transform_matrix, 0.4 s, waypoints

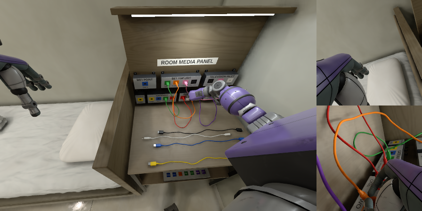R 530 -501 867, 59 -29 -75, 33 94 -10, 0, tips 19 35 107, 19 55 108, 7 45 63, -10 43 56. L 468 153 1187, 0 0 -100, -100 0 0, 96, tips 15 12 123, 21 -106 124, 4 -106 125, -13 -107 122. Base. Head -27 46. Camera 130 -36 1377, 62 -31 -72, -45 -89 0
right matrix: -0.733 0.334 0.592 0.530 0.192 0.937 -0.291 -0.501 -0.652 -0.100 -0.751 0.867; gripper: 0.000; thumb: 0.019 0.035 0.107; index: 0.019 0.055 0.108; middle: 0.007 0.045 0.063; ring: -0.010 0.043 0.056
left matrix: 0.000 -1.000 0.002 0.468 -1.000 0.000 -0.003 0.153 0.003 -0.002 -1.000 1.187; gripper: 0.096; thumb: 0.015 0.012 0.123; index: 0.021 -0.106 0.124; middle: 0.004 -0.106 0.125; ring: -0.013 -0.107 0.122
base: 0.000 0.000 0.000
head: -0.467 0.799

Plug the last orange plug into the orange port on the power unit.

right matrix: -0.734 0.335 0.591 0.523 0.193 0.937 -0.291 -0.497 -0.652 -0.100 -0.752 0.866; thumb: 0.020 0.056 0.094; index: 0.023 0.035 0.096; ring: -0.010 0.042 0.056
left matrix: 0.000 -1.000 0.001 0.468 -1.000 0.000 -0.002 0.153 0.002 -0.001 -1.000 1.187
